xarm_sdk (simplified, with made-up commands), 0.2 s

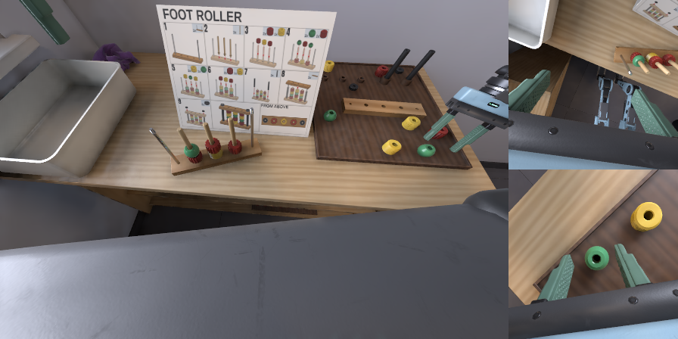R 429 -540 831, -31 28 -91, 66 75 1, 56. L 498 295 1085, -9 0 -100, 0 -100 0, 110. Base. Head -6 63. Camera 203 -6 1204, 45 -4 -89, -10 -100 0
right.set_servo_cartesian([429.2, -540.0, 831.3, 179.4, -25.0, 139.1])
right.set_gripper_position(435)
left.set_servo_cartesian([498.3, 295.0, 1085.1, -180.0, 5.0, 0.0])
left.set_gripper_position(850)
base.move(0.0, 0.0, 0.0)
head.move(-5.6, 62.9)

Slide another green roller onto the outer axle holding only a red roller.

right.set_servo_cartesian([433.0, -542.3, 815.3, 179.5, -25.0, 139.1])
left.set_servo_cartesian([498.3, 295.0, 1085.2, -180.0, 5.0, 0.0])
base.move(-0.2, -0.1, 0.0)
